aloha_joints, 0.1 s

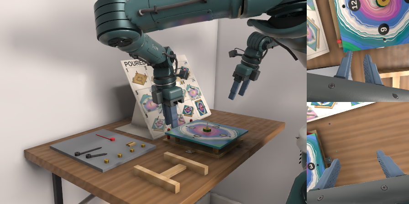R joints 76 65 -100 135 -130 73 74, 366 -229 133, 32 0 -95, 6 -100 2, 76. L joints 78 37 -102 103 -98 64 -42, 413 103 85, -4 -19 -98, -95 31 -2, 25. Torso joints 483. Base. Camera -147 773 354, 67 -71 -23, -72 -69 0
[1.358, 0.654, -1.786, 1.803, -1.703, 1.120, -0.724, 0.23, 1.326, 1.137, -1.754, 2.354, -2.265, 1.276, 1.288, 0.69, 0.483, 0.000, 0.000, 0.000]

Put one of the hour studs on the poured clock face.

[1.343, 0.715, -1.786, 1.837, -1.771, 1.062, -0.479, 0.23, 1.323, 1.136, -1.756, 2.352, -2.269, 1.274, 1.290, 0.69, 0.485, 0.000, 0.000, 0.000]
